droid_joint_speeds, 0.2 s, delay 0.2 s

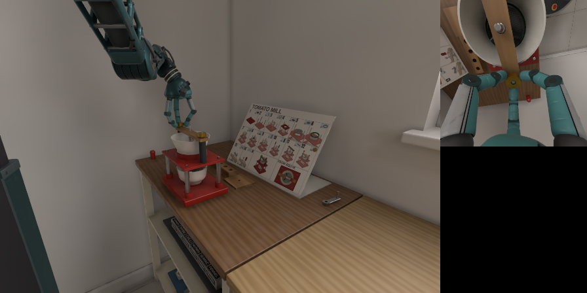R joints -76 47 55 -41 -107 -88, 271 491 233, 0 1 -100, -90 44 1, 28, tips 0 -23 152, 19 11 151, -20 11 151. Torso joints 800. Base. Camera 166 -354 420, 28 91 -32, 95 -30 -1

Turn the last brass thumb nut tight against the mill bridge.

[0.15, -0.40, 0.75, 0.89, 0.88, -2.05, 0.75, 0.000, 0.021, 0.005, -0.018, -0.010, 0.005, 0.015, -0.010, 0.003, 0.000, 0.000, 0.000, 0.00]
